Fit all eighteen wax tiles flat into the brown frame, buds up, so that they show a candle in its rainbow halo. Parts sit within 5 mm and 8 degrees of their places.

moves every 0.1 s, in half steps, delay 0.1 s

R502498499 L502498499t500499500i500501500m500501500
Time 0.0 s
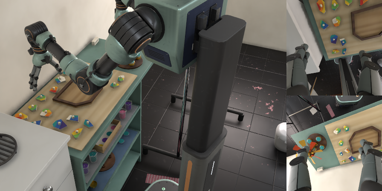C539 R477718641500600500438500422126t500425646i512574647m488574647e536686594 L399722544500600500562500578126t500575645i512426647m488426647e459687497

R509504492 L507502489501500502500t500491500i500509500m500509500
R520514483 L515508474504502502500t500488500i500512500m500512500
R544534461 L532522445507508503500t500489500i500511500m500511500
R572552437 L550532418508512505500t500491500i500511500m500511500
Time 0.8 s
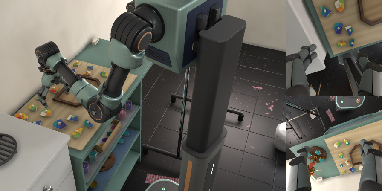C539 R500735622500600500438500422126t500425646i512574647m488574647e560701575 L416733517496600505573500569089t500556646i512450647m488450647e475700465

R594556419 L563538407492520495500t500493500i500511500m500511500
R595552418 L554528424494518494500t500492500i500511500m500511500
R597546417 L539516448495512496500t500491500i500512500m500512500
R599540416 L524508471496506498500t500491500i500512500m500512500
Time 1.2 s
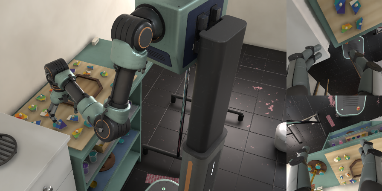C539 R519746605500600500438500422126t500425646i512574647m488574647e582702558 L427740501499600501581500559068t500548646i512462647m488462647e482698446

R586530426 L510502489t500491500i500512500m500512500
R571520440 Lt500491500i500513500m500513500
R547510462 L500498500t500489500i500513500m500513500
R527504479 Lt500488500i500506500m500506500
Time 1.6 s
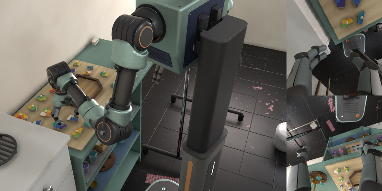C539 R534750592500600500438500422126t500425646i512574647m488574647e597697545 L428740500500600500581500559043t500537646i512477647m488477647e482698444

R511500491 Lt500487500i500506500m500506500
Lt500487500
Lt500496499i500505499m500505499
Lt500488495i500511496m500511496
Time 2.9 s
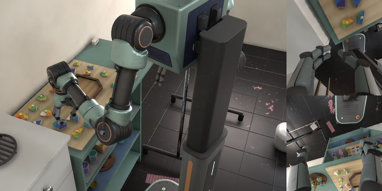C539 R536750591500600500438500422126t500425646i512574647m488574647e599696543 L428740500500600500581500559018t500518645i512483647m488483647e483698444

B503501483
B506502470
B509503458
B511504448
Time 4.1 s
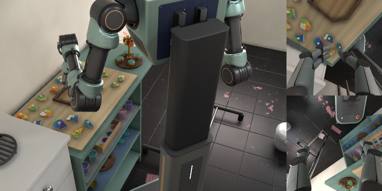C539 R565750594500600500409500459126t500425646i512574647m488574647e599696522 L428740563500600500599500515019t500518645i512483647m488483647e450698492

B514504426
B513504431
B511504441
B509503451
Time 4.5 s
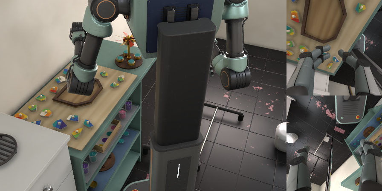C539 R578750592500600500402500478126t500425646i512574647m488574647e597696514 L437740589500600500600500494019t500518645i512483647m488483647e444698513

B507503462
B505502473
B503501486
hold
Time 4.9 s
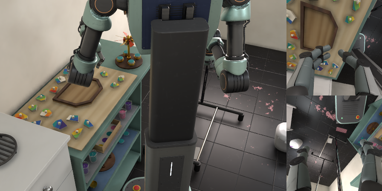C539 R584750589500600500401500488126t500425646i512574647m488574647e595696510 L443740601500600500599500484019t500518645i512483647m488483647e443698523

hold
hold
L493504485
L481514469
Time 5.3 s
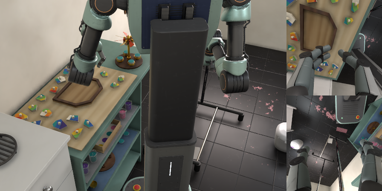C539 R584750589500600500401500488126t500425646i512574647m488574647e595696511 L444740601500600500599500484019t500518645i512483647m488483647e442697522

L462530441
L444544417
L436552399
L434552397
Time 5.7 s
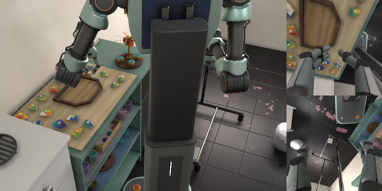C539 R584751589500600500401500488126t500425646i512574647m488574647e595696511 L435747588500600500599500484019t500518645i512483647m488483647e425685506

L434552397
L436552399
L437552400
L434554400
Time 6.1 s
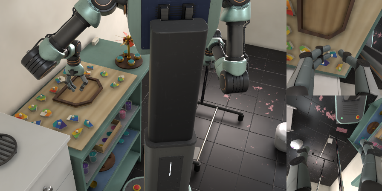C539 R584750589500600500401500488126t500425646i512574647m488574647e595696511 L421758566500600500599500484019t500518645i512483647m488483647e408661496

L434554400
L434554400
L445548414
L460542435
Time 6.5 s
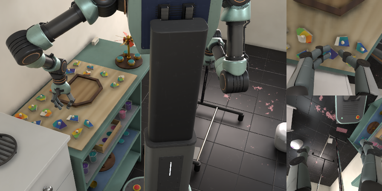C539 R584750589500600500401500488126t500425646i512574647m488574647e595696511 L407770546500600500599500484019t500518645i512483647m488483647e404651493

L479536461
L488528481
L499518494
L502510499
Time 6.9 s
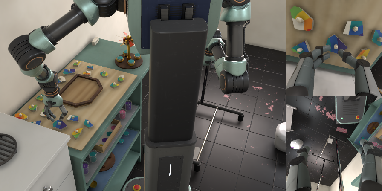C539 R584750589500600500401500488126t500425646i512574647m488574647e595696511 L402777539500600500599500484019t500518645i512483647m488483647e409656490

hold
hold
hold
hold
hold
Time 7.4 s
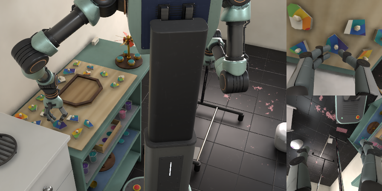C539 R584750589500600500401500488126t500425646i512574647m488574647e595696511 L403778539500600500599500484019t500518645i512483647m488483647e409657490

L502498503
hold
hold
hold
L506502499
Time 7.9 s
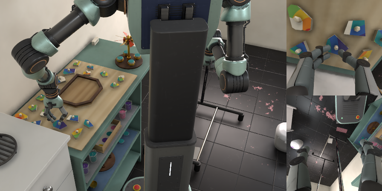C539 R584750589500600500401500488126t500425646i512574647m488574647e595696511 L403778539500600500599500484019t500518645i512483647m488483647e410658490

L511506495500498500500
L509512495
L505516497
L503516498
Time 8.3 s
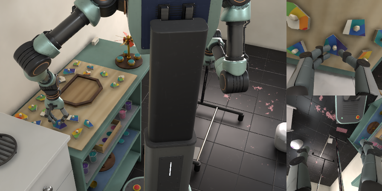C539 R584750589500600500401500488126t500425646i512574647m488574647e595696511 L404781538500600500599500485019t500518645i512483647m488483647e412661488

L503514501
hold
hold
hold
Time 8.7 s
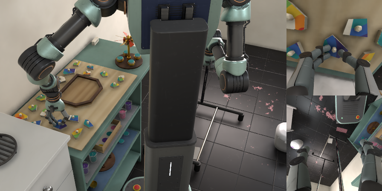C539 R584750589500600500401500488126t500425646i512574647m488574647e595696511 L404783539500600500599500485019t500518645i512483647m488483647e414663488

L502500499t500496500i500505500m500505500
L501502497
Lt500495500i500505500m500505500
L502498499t500495500i500505500m500505500
Lt500496500i500505500m500505500
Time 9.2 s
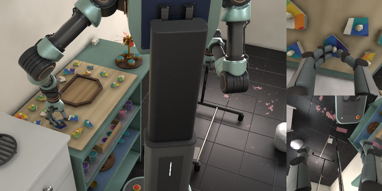C539 R584750589500600500401500488126t500425646i512574647m488574647e595696511 L404783538500600500599500485009t500514645i512488647m488488647e415664488

L502492499t500495500i500505500m500505500
L502480499t500501500i500500499m500505500
L501468502500502500500t500499500i500503499m500503500
L501460509500512500500t500496498i500506498m500502499
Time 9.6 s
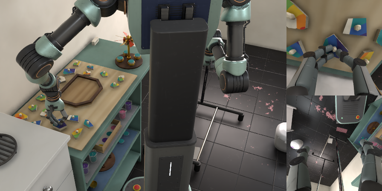C539 R584750589500600500401500488126t500425646i512574647m488574647e595696511 L404780538500600500599500485005t500513646i512488647m488493647e412660488

L500456519500526500500i500505499
L500460538500550500500t500495498
L497470553500572500500i500505498
L497482563503584501500
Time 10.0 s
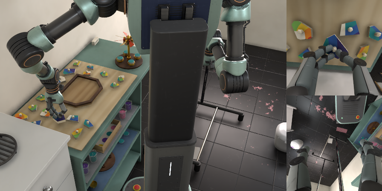C539 R584750589500600500401500488126t500425646i512574647m488574647e595696511 L403772545500600500589500454003t500511645i512488648m488494646e405653493

L497492568503590501500
L497498568503592501500
L494498567503592501500
L496498566503592501500
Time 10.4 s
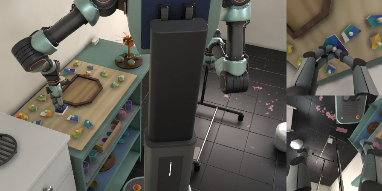C539 R584750589500600500401500488126t500425646i512574647m488574647e595696511 L402772559501600502545502410003t500511645i512489648m488494646e408662497

L497498568503592501500
L496498566502590499500
L494498567502592499500
L495498569502594499500
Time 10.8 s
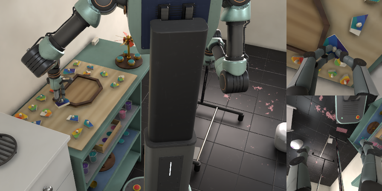C539 R584750589500600500401500488126t500425646i512574647m488574647e595696511 L401772573504600502482503402003t500511645i512489647m488494646e413673504

L497498568502594499500
L497496568502594499500
L496498566502590499500
L497504556502576499500
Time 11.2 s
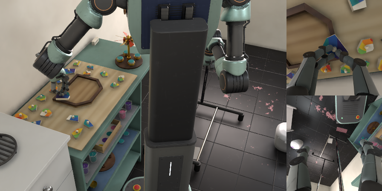C539 R584750589500600500401500488126t500425646i512574647m488574647e595696511 L400772587506600500426505433003t500511645i512489647m488494646e418682516

L498512543500558500500
L499520524500538500500
L500522512500520500500
L501518502500508500500
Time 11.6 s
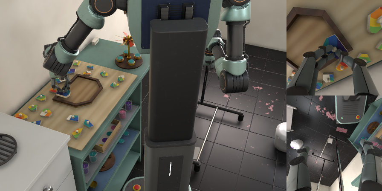C539 R584750589500600500401500488126t500425646i512574647m488574647e595696511 L399776593507600498410506458003t500511645i512489647m488494646e422687526

L502510499
hold
hold
hold
hold
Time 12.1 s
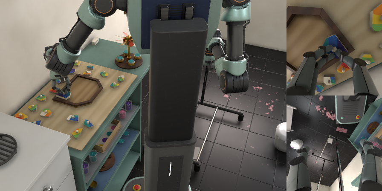C539 R584750589500600500401500488126t500425646i512574647m488574647e595696511 L399777593507600498409505458003t500511645i512489647m488494646e423687527

hold
L502498496
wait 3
L503498498500494500500
L503498498500490500500
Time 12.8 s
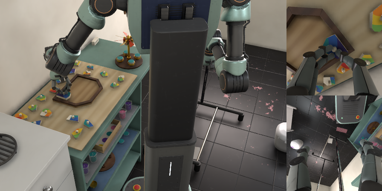C539 R584750589500600500401500488126t500425646i512574647m488574647e595696511 L399777593507600498409505458003t500511645i512489647m488494646e423687526

L503500498
L503502498
hold
hold
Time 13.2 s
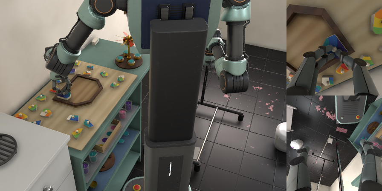C539 R584750589500600500401500488126t500425646i512574647m488574647e595696511 L400778593507600498411505454003t500511645i512489647m488494646e424688526

hold
L502502499503498501500
L500508500
L499510498
L498508497
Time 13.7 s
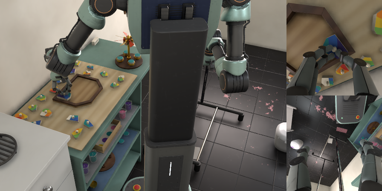C539 R584750589500600500401500488126t500425646i512574647m488574647e595696511 L400779593507600500412506454003t500511645i512489647m488494646e424688526

L500506496
L501504497
hold
hold
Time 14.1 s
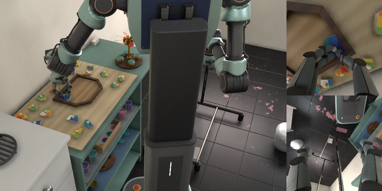C539 R584750589500600500401500488126t500425646i512574647m488574647e595696511 L399781593507600500412506454003t500511645i512489647m488494646e425688527

hold
L502500499t500499500i500503499
L502502499t500501500i500501500
Lt500502500i500498500m500498500
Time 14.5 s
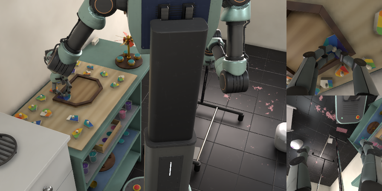C539 R584750589500600500401500488126t500425646i512574647m488574647e595696511 L399781593507600500412506454003t500512645i512488648m488494646e425688527

Lt500503500i500497500m500497500
L502498499t500504500i500496500m500495500
L501494497t500508500i500494499m500491500
L501478497t500508500i500496499m500491500
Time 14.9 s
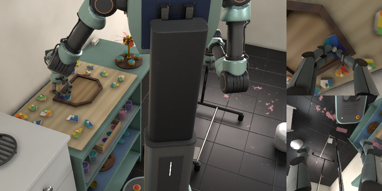C539 R584750589500600500401500488126t500425646i512574647m488574647e595696511 L399781593507600500412506454011t500516645i512485647m488490646e425688527

L502464496t500504500
L510460487500504500500t500500501m500496501
L524468471503510501500t500498500
L545480444504520502500
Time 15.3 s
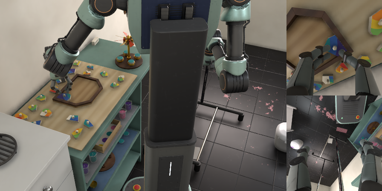C539 R584750589500600500401500488126t500425646i512574647m488574647e595696511 L401774590506600500410506456020t500519646i512482647m488483646e421685520

L564490421504530502500
L577496404506536501500
L579498400506536501500
L581498399506536501500
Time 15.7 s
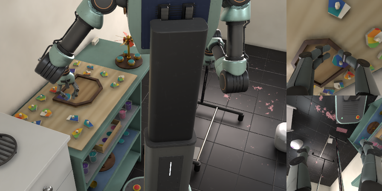C539 R584750589500600500401500488126t500425646i512574647m488574647e595696511 L415773572505600502403505478019t500518645i512482647m488482647e420679501

L580498404507536500500
L580500404507536500500
L578500405506536501500
L566504420504530500500
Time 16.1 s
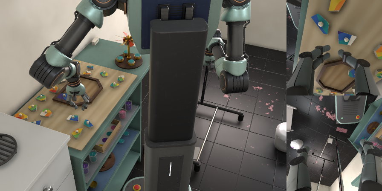C539 R584750589500600500401500488126t500425646i512574647m488574647e595696511 L431774553504600506400504504019t500518645i512482647m488482647e424670484

L550508436504522500500
L531514462502514499500
L516518481
L506516494
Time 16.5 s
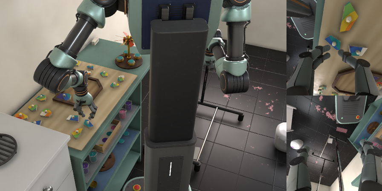C539 R584750589500600500401500488126t500425646i512574647m488574647e595696511 L439776543506600507401504515019t500518645i512482647m488482647e431669477

L502510499500500500500
L501504502
hold
hold
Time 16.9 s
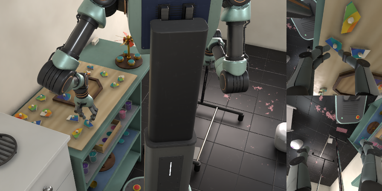C539 R584750589500600500401500488126t500425646i512574647m488574647e595696511 L439778543506600507401505515019t500518645i512482647m488482647e432671477

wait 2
L498500501
hold
L499500503
hold
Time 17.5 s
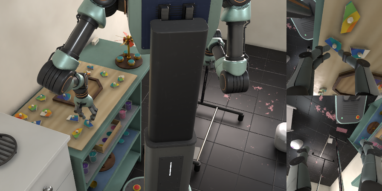C539 R584750589500600500401500488126t500425646i512574647m488574647e595696511 L438778544506600507401504515019t500518645i512482647m488482647e432671477

hold
hold
L502512499
L502522499500502500500
L503524501
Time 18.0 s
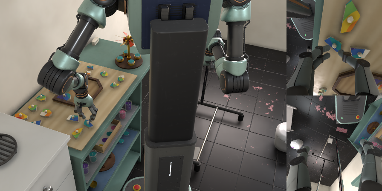C539 R584750589500600500401500488126t500425646i512574647m488574647e595696511 L439780544506600507401505515019t500518645i512482647m488482647e434673477

L503516501
L501508502
hold
L500500500
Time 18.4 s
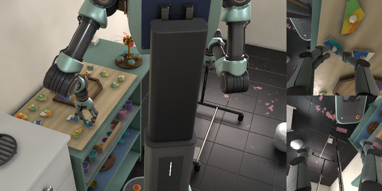C539 R584750589500600500401500488126t500425646i512574647m488574647e595696511 L439783544506600507401505516019t500518645i512482647m488482647e436674478

hold
Lt500496500i500504500m500504500
Li500505500m500505500
L500500500t500496500i500505500m500505500
Lt500496500i500505500m500505500
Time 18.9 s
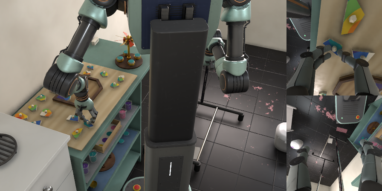C539 R584750589500600500401500488126t500425646i512574647m488574647e595696511 L439783544506600507401505516012t500515645i512486647m488486647e436674478

Lt500496500i500505500m500505500
Lt500496500i500505500m500505500
L503494501t500501500i500501500m500506500
L503482501t500501500i500500499m500506500
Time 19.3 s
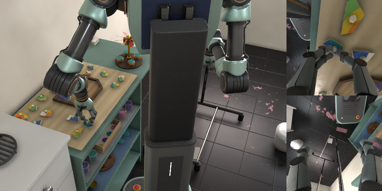C539 R584750589500600500401500488126t500425646i512574647m488574647e595696511 L439783544506600507401505516005t500513646i512488648m488492647e436674478

L500468500500498500500t500497499i500504498m500501499
L498460504500488500500t500495498m500500498
L495458510500474500500m500499499
L490462518499448498500
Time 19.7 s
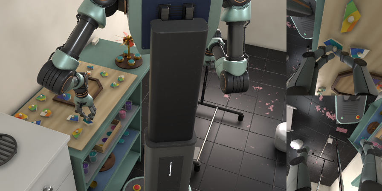C539 R584750589500600500401500488126t500425646i512574647m488574647e595696511 L438775545505600508400505508003t500512645i512489647m488494645e430669477

L485470528499424498500t500497499
L482482532499408498500i500505499
L481492535499404498500
L480498536499402498500
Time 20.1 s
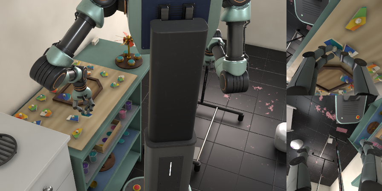C539 R584750589500600500401500488126t500425646i512574647m488574647e595696511 L434771551501600509413506451003t500512645i512489647m488493646e426669480

L481500535499404498500
L481500535502402499500
L481498535502402499500
L481498535502402499500
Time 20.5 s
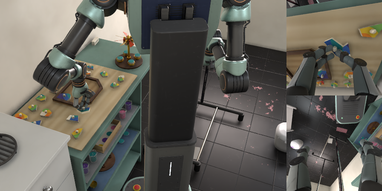C539 R584750589500600500401500488126t500425646i512574647m488574647e595696511 L430772558497600508464506407003t500512645i512489647m488493646e427674485

L481498535502404499500
L481500535502404499500
L481498535502404499500
L481498535502404499500
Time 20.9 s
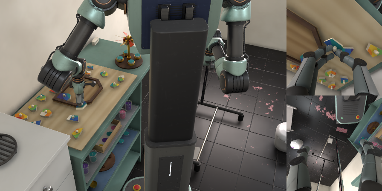C539 R584750589500600500401500488126t500425646i512574647m488574647e595696511 L426772565493600505531507405003t500512645i512489647m488493646e428679490

L481498535503404501500
L481500535503404501500
L481498535501402502500
L481498535501402502500
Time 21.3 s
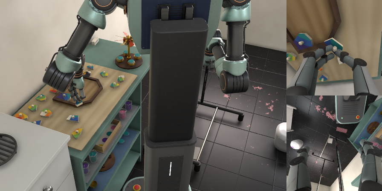C539 R584750589500600500401500488126t500425646i512574647m488574647e595696511 L422772572490600500584508446003t500512645i512489647m488493646e430685498

L481498535501404502500
L480498536501402502500
L480500533501406502500
L485506528501420502500
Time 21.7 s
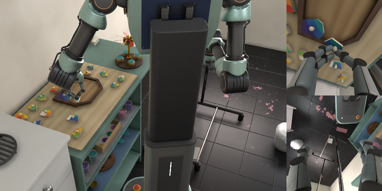C539 R584750589500600500401500488126t500425646i512574647m488574647e595696511 L417772580491599494599510511003t500512645i512489647m488493646e430689508

L489512521501438502500
L493518511501462502500
L498522504501482502500
L500520500501492502500
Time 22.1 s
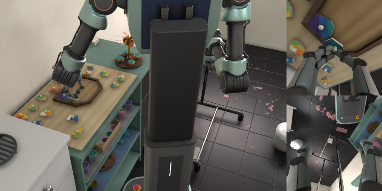C539 R584750589500600500401500488126t500425646i512574647m488574647e595696511 L416776583492599492591510541003t500512645i512489647m488493646e432691513

L500510500
L500502500
L502500499
hold
hold
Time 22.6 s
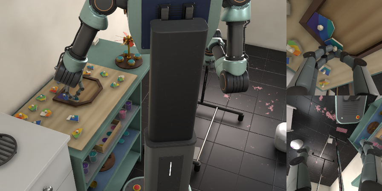C539 R584750589500600500401500488126t500425646i512574647m488574647e595696511 L416777583492599492590511542003t500512645i512489647m488493646e433692514

hold
hold
hold
L503498498
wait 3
L499498498499496498500
L498500497499492498500
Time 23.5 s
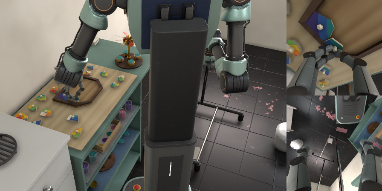C539 R584750589500600500401500488126t500425646i512574647m488574647e595696511 L416777583492599492590511542003t500512645i512489647m488493646e433692514

L498506497
L499512498
L498512497
L497510495
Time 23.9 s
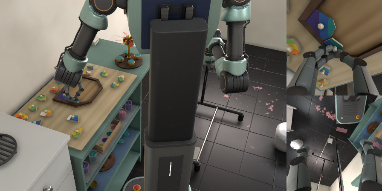C539 R584750589500600500401500488126t500425646i512574647m488574647e595696511 L415779582493599491589510545003t500512645i512489647m488493646e434692515

L497506495501502502500
L499506498
hold
hold
